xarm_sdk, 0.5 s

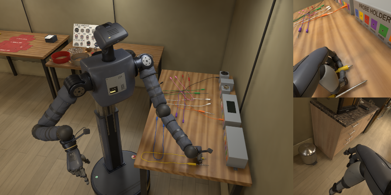R 440 -351 1083, 14 31 -94, 91 -42 0, 72, tips 15 -12 123, 15 106 124, 6 44 74, -10 40 66, -22 39 59. L 584 314 845, 24 24 -94, 71 -71 0, 1, tips 18 -34 105, 19 -57 107, 6 -44 68, -9 -40 60, -21 -39 55. Base. Camera 1155 -481 2032, -66 45 -60, 56 83 -1
right.set_servo_cartesian([440.4, -351.0, 1083.2, -179.9, -19.9, 65.1])
right.set_gripper_position(636)
right.move_thumb(15.1, -12.3, 123.0)
right.move_index(15.3, 105.5, 123.8)
right.move_middle(6.0, 43.5, 74.2)
right.move_ring(-9.8, 40.0, 66.1)
right.move_little(-21.6, 38.6, 59.4)
left.set_servo_cartesian([584.0, 314.1, 845.3, -179.9, -19.9, 44.9])
left.set_gripper_position(7)
left.move_thumb(18.0, -34.4, 105.4)
left.move_index(18.6, -56.6, 107.2)
left.move_middle(6.5, -43.8, 67.9)
left.move_ring(-9.5, -39.8, 60.2)
left.move_little(-20.8, -39.5, 54.6)
base.move(0.0, 0.0, 0.0)

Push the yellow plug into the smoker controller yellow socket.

right.set_servo_cartesian([440.5, -350.8, 1083.1, -179.9, -19.9, 65.1])
right.set_gripper_position(634)
right.move_thumb(14.9, -12.0, 123.1)
right.move_index(15.6, 105.6, 124.2)
right.move_middle(6.0, 43.5, 74.1)
right.move_ring(-9.8, 40.1, 66.0)
right.move_little(-21.5, 38.6, 59.3)
left.set_servo_cartesian([578.3, 321.8, 869.0, -183.0, -19.9, 45.4])
left.set_gripper_position(0)
left.move_thumb(18.0, -35.4, 104.5)
left.move_index(18.8, -54.0, 106.0)
left.move_middle(6.5, -44.8, 64.7)
left.move_ring(-9.5, -40.8, 58.6)
left.move_little(-20.9, -40.9, 52.6)
